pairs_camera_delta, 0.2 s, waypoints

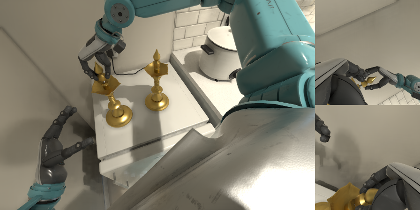R -196 -103 445, -2 58 81, -100 2 -3, 20, tips 15 28 124, 24 62 125, 7 63 126. L -197 50 316, 69 -71 10, 67 59 -44, 96, tips 15 12 123, 21 -106 124, 4 -106 125. Base. Head -43 53. Camera 562, 0 -60 -80

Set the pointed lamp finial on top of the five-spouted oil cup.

R: position x=+0 y=+4 z=+6 grip=-14 thumb thumb_x=+1 thumb_y=+14 thumb_z=-4 index index_x=-1 index_y=-6 index_z=-2 middle middle_x=-1 middle_y=-8 middle_z=-3 | L: position x=+0 y=+0 z=+0 rotation rx=-0.4 ry=+0.0 rz=+0.3 | base forward=+0 left=+0 turn_left=+0.0 | head pan=+0.9 tilt=-0.5
